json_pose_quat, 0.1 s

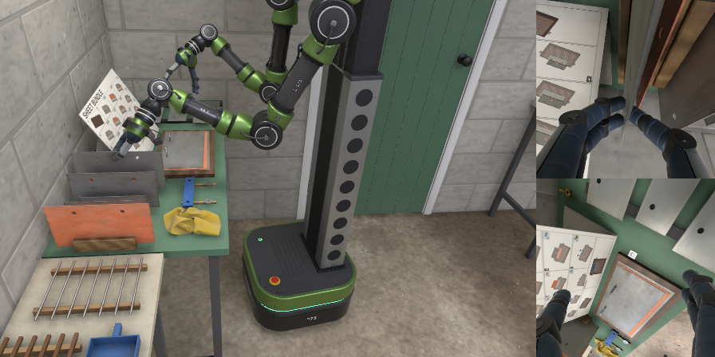R 468 -320 989, 31 24 -92, -86 -33 -38, 126, tips 0 -75 145, 12 74 146, -12 74 147. L 693 124 945, 61 -11 -79, 15 99 -2, 0, tips 0 9 146, 12 -8 147, -12 -8 147. Base. Camera 536 1246 1583, -24 -80 -56, -97 25 5
{"right": {"position": [0.468, -0.320, 0.989], "rotation": [0.189, -0.814, 0.545, -0.065], "gripper": 0.126, "thumb": [0.000, -0.075, 0.145], "index": [0.012, 0.074, 0.146], "middle": [-0.012, 0.074, 0.147]}, "left": {"position": [0.693, 0.124, 0.945], "rotation": [0.325, 0.067, 0.943, -0.033], "gripper": 0.000, "thumb": [0.000, 0.009, 0.146], "index": [0.012, -0.008, 0.147], "middle": [-0.012, -0.008, 0.147]}, "base": [0.000, 0.000, 0.000]}

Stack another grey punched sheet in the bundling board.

{"right": {"thumb": [0.000, -0.076, 0.145], "index": [0.012, 0.074, 0.147], "middle": [-0.012, 0.075, 0.146]}, "left": {"thumb": [0.000, -0.004, 0.139], "index": [0.012, 0.003, 0.142], "middle": [-0.012, 0.001, 0.142]}}
